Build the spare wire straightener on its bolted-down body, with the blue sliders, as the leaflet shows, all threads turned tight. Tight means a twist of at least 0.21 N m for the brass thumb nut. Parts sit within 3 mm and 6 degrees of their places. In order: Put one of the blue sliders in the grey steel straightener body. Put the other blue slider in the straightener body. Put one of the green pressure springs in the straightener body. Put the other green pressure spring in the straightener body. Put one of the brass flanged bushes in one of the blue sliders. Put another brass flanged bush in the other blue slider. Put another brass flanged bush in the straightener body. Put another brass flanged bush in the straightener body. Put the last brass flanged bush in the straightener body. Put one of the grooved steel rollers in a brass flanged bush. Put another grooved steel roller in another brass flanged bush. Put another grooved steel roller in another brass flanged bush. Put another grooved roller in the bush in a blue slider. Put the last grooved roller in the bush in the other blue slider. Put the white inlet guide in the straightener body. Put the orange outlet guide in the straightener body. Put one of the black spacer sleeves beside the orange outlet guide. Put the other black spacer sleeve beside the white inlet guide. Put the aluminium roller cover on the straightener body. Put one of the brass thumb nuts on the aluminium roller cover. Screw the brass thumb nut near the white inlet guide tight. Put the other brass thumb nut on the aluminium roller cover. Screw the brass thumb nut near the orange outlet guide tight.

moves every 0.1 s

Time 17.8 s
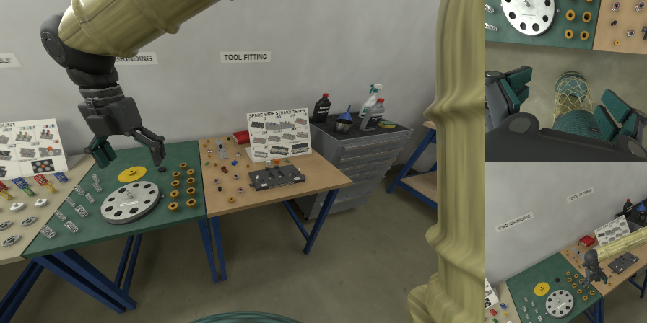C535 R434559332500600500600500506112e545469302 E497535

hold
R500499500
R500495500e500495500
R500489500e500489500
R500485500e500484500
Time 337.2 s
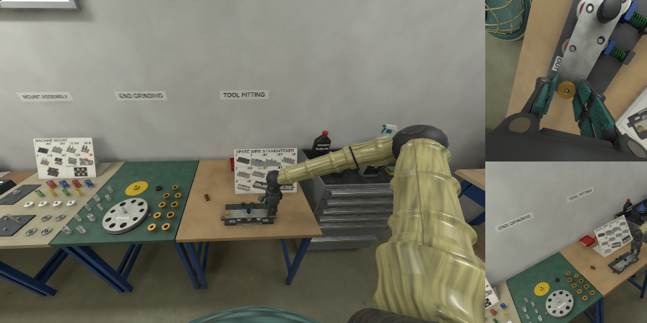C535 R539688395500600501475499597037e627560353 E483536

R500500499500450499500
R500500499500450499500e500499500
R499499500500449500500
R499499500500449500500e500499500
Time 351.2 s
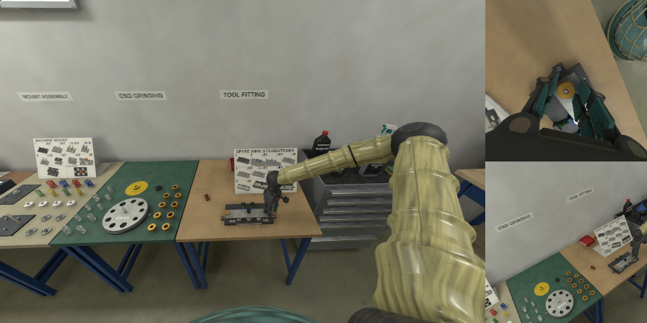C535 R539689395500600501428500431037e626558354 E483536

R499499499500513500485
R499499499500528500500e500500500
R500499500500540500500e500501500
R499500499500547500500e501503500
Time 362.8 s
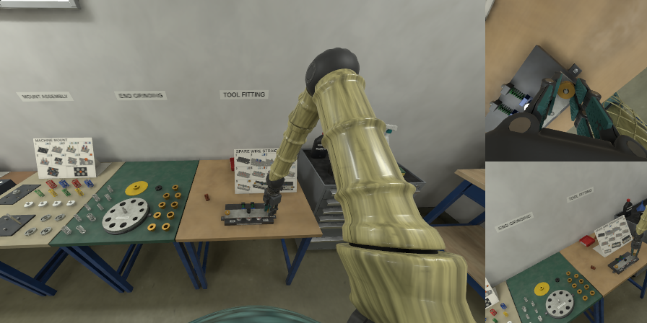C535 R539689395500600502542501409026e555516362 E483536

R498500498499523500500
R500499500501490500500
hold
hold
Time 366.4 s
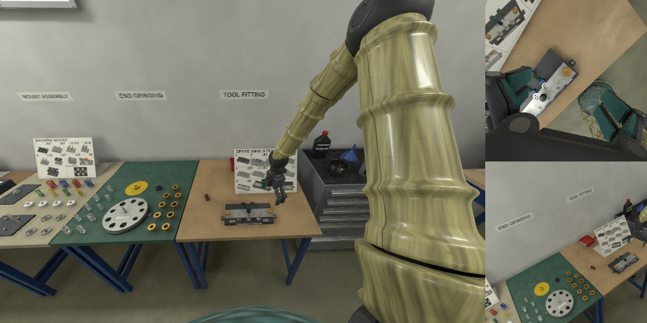C535 R539658395500600502544502410112e564493345 E483536

hold
hold
hold
hold
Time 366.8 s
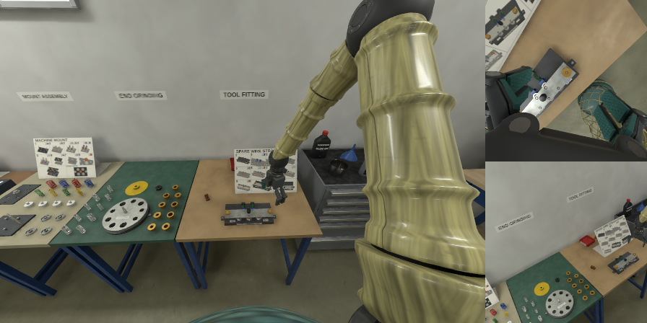C535 R539658395500600502544502410112e564493345 E483536

done
